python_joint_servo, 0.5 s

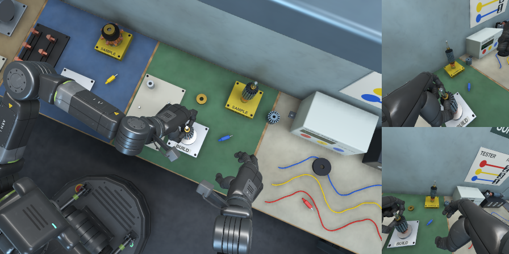R joints 140 52 -83 92 -84 79 -125, 603 -214 1011, 2 38 -92, 100 -7 0, 55, tips 15 12 124, 24 82 126, 6 81 126, -10 40 66, -21 39 59. L joints 136 16 -90 92 78 -77 97, 603 -57 925, 6 -33 -94, -98 -18 0, 11, tips 18 -28 106, 18 -64 108, 7 -44 68, -10 -41 60, -21 -40 54. Torso joints 78. Camera 518 -158 1800, 11 11 -99, 71 -71 0
right.servo_j([2.450, 0.911, -1.454, 1.603, -1.470, 1.381, -2.180])
right.gripper.move(0.055)
right.move_thumb(0.015, 0.012, 0.124)
right.move_index(0.024, 0.082, 0.126)
right.move_middle(0.006, 0.081, 0.126)
right.move_ring(-0.010, 0.040, 0.066)
right.move_little(-0.021, 0.039, 0.059)
left.servo_j([2.378, 0.275, -1.573, 1.600, 1.355, -1.352, 1.685])
left.gripper.move(0.011)
left.move_thumb(0.018, -0.028, 0.106)
left.move_index(0.018, -0.064, 0.108)
left.move_middle(0.007, -0.044, 0.068)
left.move_ring(-0.010, -0.041, 0.060)
left.move_little(-0.021, -0.040, 0.054)
torso.move(0.078)

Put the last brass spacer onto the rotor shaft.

right.move_thumb(0.016, 0.013, 0.124)
right.move_middle(0.006, 0.082, 0.126)
left.servo_j([2.383, 0.283, -1.568, 1.603, 1.362, -1.356, 1.677])
left.gripper.move(0.014)
left.move_thumb(0.017, -0.027, 0.106)
left.move_index(0.017, -0.068, 0.108)
left.move_middle(0.007, -0.044, 0.073)
left.move_ring(-0.010, -0.041, 0.063)
left.move_little(-0.022, -0.040, 0.058)
